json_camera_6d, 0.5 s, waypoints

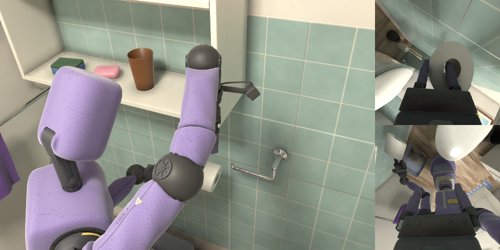R 42 25 796, 7 80 60, 30 56 -77, 68. L -1 176 1242, 89 12 43, 23 -95 -21, 33. Camera 1542, -7 -79 -60
{"right": {"position": [0.042, 0.025, 0.796], "rotation": [0.950, -0.236, 0.204, 0.304, 0.558, -0.772], "gripper": 0.068}, "left": {"position": [-0.001, 0.176, 1.242], "rotation": [-0.387, -0.282, 0.878, 0.226, -0.952, -0.206], "gripper": 0.033}}

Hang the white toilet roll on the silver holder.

{"right": {"position": [0.042, 0.025, 0.796], "rotation": [0.950, -0.237, 0.203, 0.304, 0.559, -0.772], "gripper": 0.068}, "left": {"position": [0.019, 0.153, 1.263], "rotation": [-0.425, -0.151, 0.893, 0.123, -0.986, -0.108], "gripper": 0.000}}
